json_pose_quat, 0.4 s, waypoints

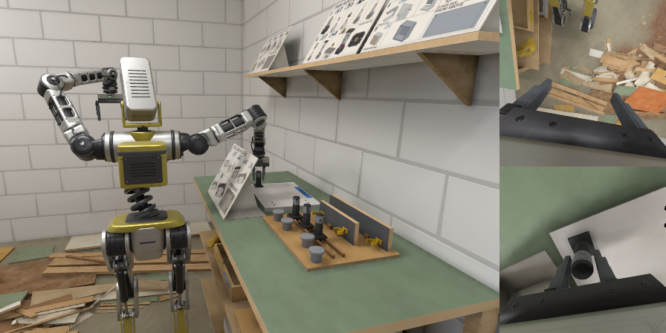R 312 -585 908, 0 0 -100, -19 -98 -1, 41. L 373 153 1246, 0 0 -100, 0 100 0, 110. Base. Camera -1356 -66 1371, 94 -26 -22, -27 -96 1
{"right": {"position": [0.312, -0.585, 0.908], "rotation": [0.003, -0.996, 0.094, -0.002], "gripper": 0.041}, "left": {"position": [0.373, 0.153, 1.246], "rotation": [0.000, -0.001, 1.000, -0.001], "gripper": 0.110}, "base": [0.000, 0.000, 0.000]}

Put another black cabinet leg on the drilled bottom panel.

{"right": {"position": [0.305, -0.587, 1.012], "rotation": [0.004, -0.996, 0.091, 0.008]}}
